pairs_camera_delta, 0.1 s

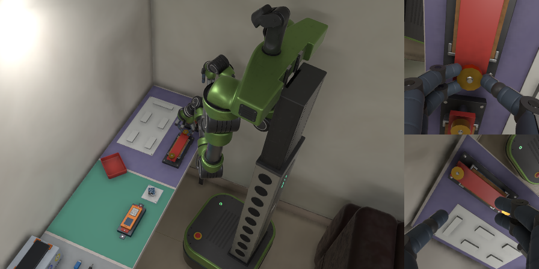R 21 -259 2101, -17 59 79, 33 79 -52, 58, tips 0 -39 145, 12 37 146, -12 37 146. L -88 -18 2079, -6 65 76, -95 -28 16, 21, tips 0 19 145, 12 -21 146, -12 -18 146. Base. Camera 2445, 7 -65 -76

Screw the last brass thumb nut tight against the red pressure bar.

R: position x=+0 y=+0 z=+0 thumb thumb_x=+0 thumb_y=+0 thumb_z=+0 index index_x=+0 index_y=+0 index_z=+0 middle middle_x=+0 middle_y=+0 middle_z=+0 | L: position x=+0 y=+0 z=+0 rotation rx=-0.2 ry=+3.9 rz=+4.9 grip=-15 thumb thumb_x=+0 thumb_y=-26 thumb_z=-12 index index_x=+0 index_y=+22 index_z=-9 middle middle_x=+0 middle_y=+20 middle_z=-8 | base forward=+0 left=+0 turn_left=+0.0
